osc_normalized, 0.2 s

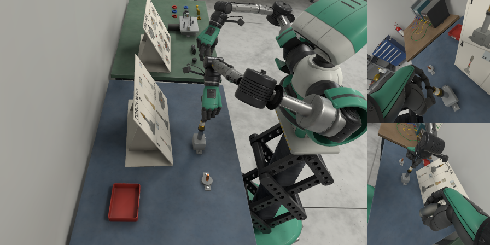R 375 -294 264, 1 1 -100, 58 81 1, 21, tips 15 29 124, 24 65 125, 6 64 124, -10 43 56, -22 42 51. L 398 -3 163, 0 0 -100, -3 -100 0, 1, tips 19 -34 106, 19 -56 108, 7 -45 63, -10 -43 56, -22 -42 50. Base. Camera 570 862 973, -8 -72 -69, -100 3 8

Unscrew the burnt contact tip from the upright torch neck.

[0.000, 0.000, 0.000, 0.000, 0.000, 0.000, 0.88, 0.000, 0.000, 0.000, 0.000, 0.000, 0.000, 0.000, 0.000, 0.000, 0.000, 0.000, 0.000, 0.000, 0.000, 0.000, -0.002, 0.000, 0.000, 0.000, 0.001, -0.036, 0.93, 0.001, 0.026, 0.007, -0.002, -0.026, 0.006, 0.000, 0.000, 0.000, 0.000, 0.000, 0.000, 0.000, 0.000, 0.000, 0.000, 0.000, 0.000]
